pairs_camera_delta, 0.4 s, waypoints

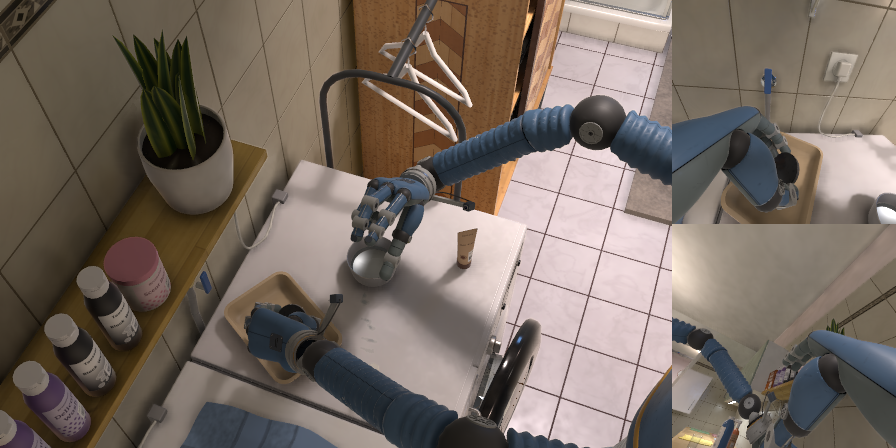R 85 59 1658, -43 84 -31, -29 -46 -84, 152, tips 27 -14 197, 42 164 200, 11 164 200, -18 65 107. L -103 218 1837, 21 -1 98, 97 12 -20, 60, tips 27 -30 198, 42 -116 200, 11 -117 199, -19 -68 90. Camera 1728, -7 -57 -82

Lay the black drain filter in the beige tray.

R: position x=+0 y=+0 z=+0 rotation rx=+0.0 ry=-0.1 rz=+0.0 grip=+1 thumb thumb_x=+0 thumb_y=+0 thumb_z=+0 index index_x=+0 index_y=+0 index_z=+0 middle middle_x=+0 middle_y=+0 middle_z=+0 ring ring_x=+0 ring_y=+0 ring_z=-1 | L: position x=-9 y=+30 z=+62 rotation rx=-6.2 ry=-2.0 rz=+2.3 grip=-14 thumb thumb_x=+1 thumb_y=-14 thumb_z=-2 index index_x=-1 index_y=+6 index_z=-1 middle middle_x=+0 middle_y=+7 middle_z=-2 ring ring_x=+0 ring_y=+1 ring_z=+1
